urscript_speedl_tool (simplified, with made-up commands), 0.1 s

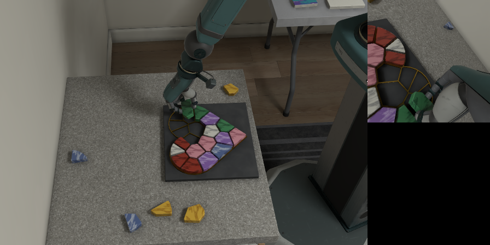R 10 1011 894, 34 93 12, -92 36 -18, 15, tips 15 26 124, 15 66 125, 7 45 63. Base. Camera 1063, 0 77 64, 100 0 0

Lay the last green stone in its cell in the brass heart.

speedl(in_tool([0.005, 0.011, 0.027, 0.00, 0.00, 0.00]), a=5)
rq_move(254)
set_thumb([0.000, 0.000, 0.000])
set_index([0.000, 0.000, 0.000])
set_middle([0.000, 0.000, 0.000])
set_base([0.000, 0.000, 0.00])
